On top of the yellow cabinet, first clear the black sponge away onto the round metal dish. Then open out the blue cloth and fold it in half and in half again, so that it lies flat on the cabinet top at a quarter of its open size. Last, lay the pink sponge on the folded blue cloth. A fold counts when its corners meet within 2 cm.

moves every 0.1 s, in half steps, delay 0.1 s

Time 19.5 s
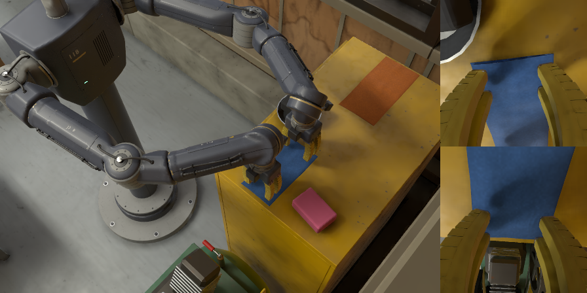C560 R507803391500600500572500431057e422755384 L536803421500600500572500431057e502755499

R500522500 L500524500
R500512500
L500508500
hold
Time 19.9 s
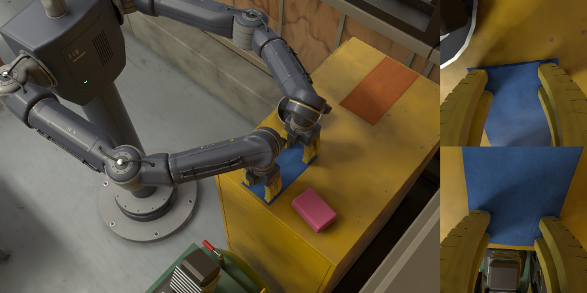C560 R507806391500600500572500431056e421758384 L536806421500600500572500431057e502758500

hold
R503506500500500500490 L499506498500500500490
R503502500500500500490 L499504498500500500490
R503504500500500500490 L500504500500500500490
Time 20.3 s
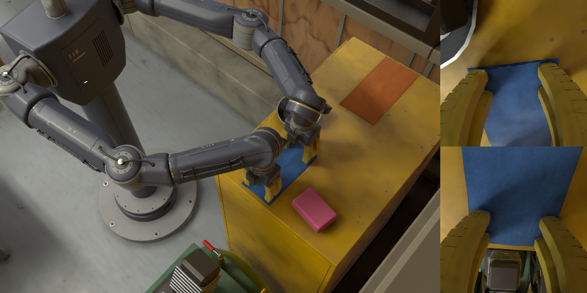C560 R507806391500600500572500431056e421758384 L536806421500600500572500431057e502758500

R499504498
R499504498500500500490 L503506500500500500490
R499504498500500500490 L503506500500500500490
R500504500500500500490 L500504500500500500490
